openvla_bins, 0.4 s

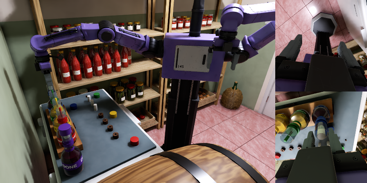R -490 -51 1004, 1 88 47, -52 -40 76, 38. L 374 -115 819, 0 88 47, -98 -8 16, 94. Base. Camera 1522, 0 -88 -47

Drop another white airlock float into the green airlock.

130 112 123 128 129 129 103 128 128 128 128 128 128 255 128 128 128
